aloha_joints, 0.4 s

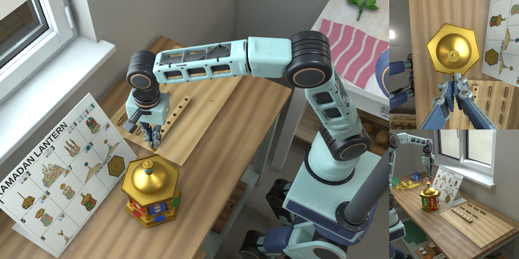R joints -44 25 -20 83 9 73 96, 481 258 303, 0 0 -100, 95 30 0, 3. Torso joints 343. Base. Camera 70 757 1242, 29 -51 -81, -87 -50 1
[-0.769, 0.432, -0.347, 1.457, 0.149, 1.282, 1.672, 0.02, 0.343, 0.000, 0.000, 0.000]

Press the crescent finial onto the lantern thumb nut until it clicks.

[-0.790, 0.455, -0.329, 1.414, 0.154, 1.293, 1.690, 0.00, 0.343, 0.000, 0.000, 0.000]
